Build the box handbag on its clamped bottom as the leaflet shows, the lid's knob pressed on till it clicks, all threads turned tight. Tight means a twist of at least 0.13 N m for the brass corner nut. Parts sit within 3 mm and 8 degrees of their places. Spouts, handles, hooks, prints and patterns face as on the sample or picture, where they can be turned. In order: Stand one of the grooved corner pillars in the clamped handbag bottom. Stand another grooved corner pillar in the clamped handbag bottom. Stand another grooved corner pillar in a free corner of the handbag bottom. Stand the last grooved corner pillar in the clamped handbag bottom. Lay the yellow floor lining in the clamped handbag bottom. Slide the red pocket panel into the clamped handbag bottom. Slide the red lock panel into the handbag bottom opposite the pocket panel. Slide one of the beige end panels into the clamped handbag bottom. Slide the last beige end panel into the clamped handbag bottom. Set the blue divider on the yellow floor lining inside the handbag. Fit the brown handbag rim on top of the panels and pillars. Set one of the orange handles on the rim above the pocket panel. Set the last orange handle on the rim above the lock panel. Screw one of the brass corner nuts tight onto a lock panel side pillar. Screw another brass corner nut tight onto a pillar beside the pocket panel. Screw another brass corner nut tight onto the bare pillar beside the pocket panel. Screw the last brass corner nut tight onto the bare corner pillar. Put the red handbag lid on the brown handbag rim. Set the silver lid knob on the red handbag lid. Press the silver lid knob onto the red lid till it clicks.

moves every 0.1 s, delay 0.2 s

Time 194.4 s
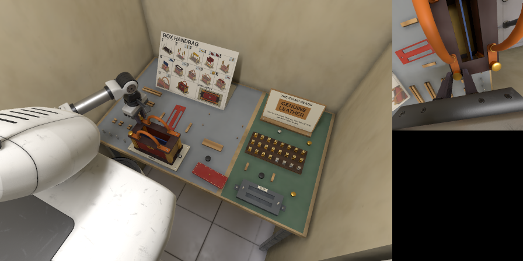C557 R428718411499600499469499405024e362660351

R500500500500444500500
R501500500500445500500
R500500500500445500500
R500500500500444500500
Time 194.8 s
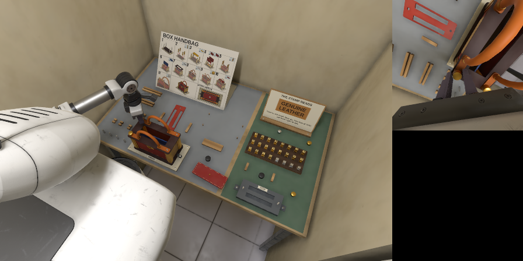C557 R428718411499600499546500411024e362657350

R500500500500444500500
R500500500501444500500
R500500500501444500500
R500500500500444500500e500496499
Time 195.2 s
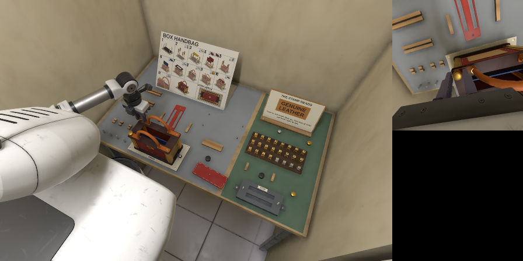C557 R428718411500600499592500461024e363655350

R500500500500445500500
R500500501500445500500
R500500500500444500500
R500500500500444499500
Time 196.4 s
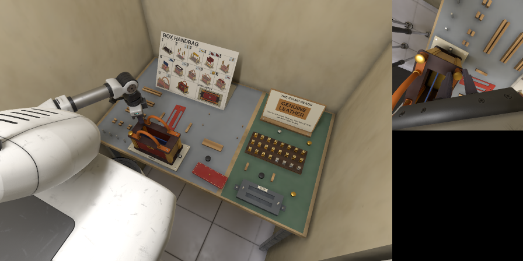C557 R428718411499600500475500597022e365644350

R500500500500554500500
R500500500500556500500
R500500500500556500500
R500500500500556500500
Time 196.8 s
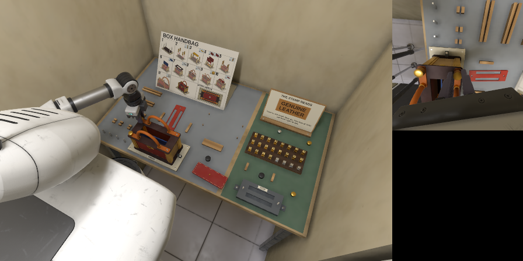C557 R428718411499600500535500594018e364648350

R500500500500556500500
R500500500500556500500e498513501
R500500500500556500500
R500500500500556500500
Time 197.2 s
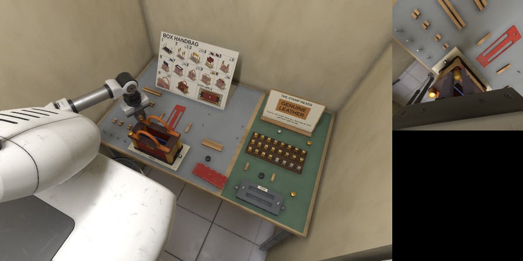C557 R428718411500600500591500541018e363652350

R500500500500557501500
R500500500500557501500
R500500500500556500500
R500500500500556500500
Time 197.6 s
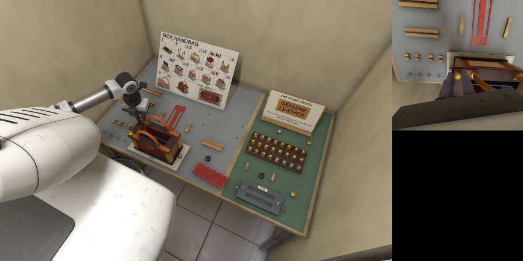C557 R428718411499600500593500463018e362655350

R500500500500556500500
R500500500500556500500
R500500500500556500500e499508500
R500500500500556500500
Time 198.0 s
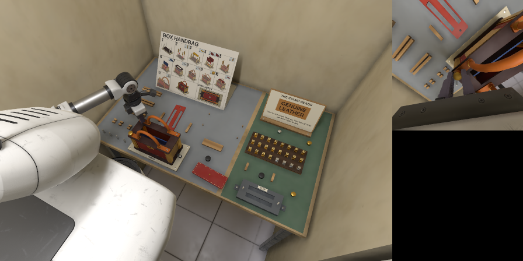C557 R428718411500600500548500412018e362657350

R500500500500556500500
R500500499500556500500
R500500499500556500500
R500500499500556500500
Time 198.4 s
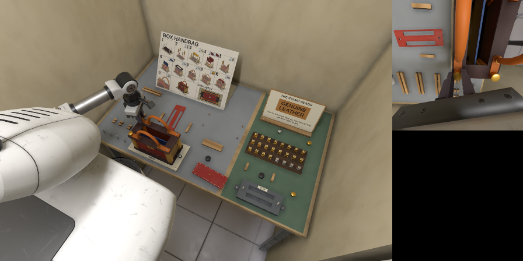C557 R428718412500600499463499407018e362660350

R500500499500557500500
R500500499500557500500
R500500499500556500500e500509501
R500500499500556500500
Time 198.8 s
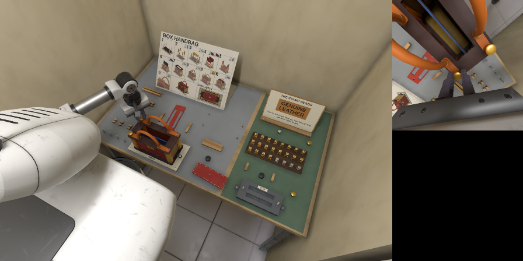C557 R428718412500600499407499462018e362662351

R500500499500556500500
R500500499500553500500
R500499499500534500500
R500499499500514500500
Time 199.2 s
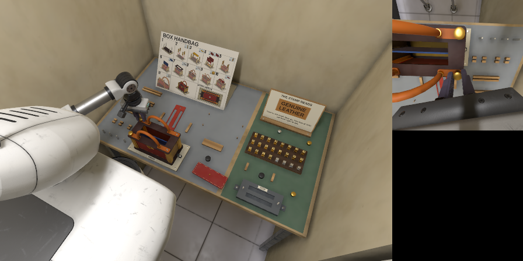C557 R428718412500600499408500539018e362664351

hold
hold
R500499499500496500510
R500499499500489500507
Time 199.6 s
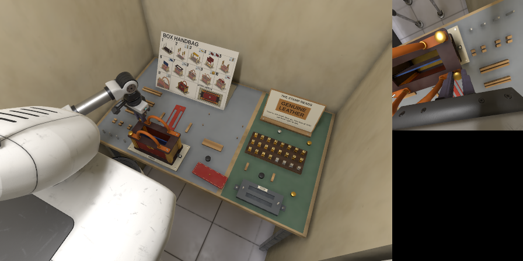C557 R428718412500600499418500557018e362665351

R500499499500471500500
R500499499500454500500
R500499499500445500500
R500500500500444500500
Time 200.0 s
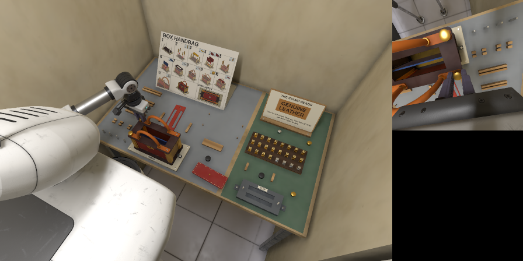C557 R428718412500600499409500542019e362664351

R500501501500444500500
R500500500500444500500e501498501
R500500500500444500500
R500500500500444500500
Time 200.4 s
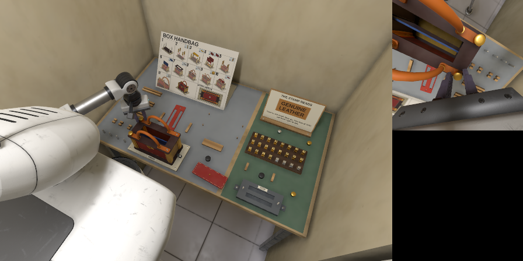C557 R428718411500600499406499466025e362662351

R499500500500444500500
R500500500500444500500
R500500500500444500500
R500500500500444500500
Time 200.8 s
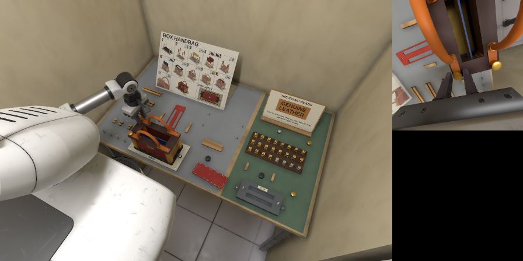C557 R428718411499600499467499406025e362660351

R500500500500443500500
R500500500500443500500
R500500500501444500500
R500500500501444500500e500496498
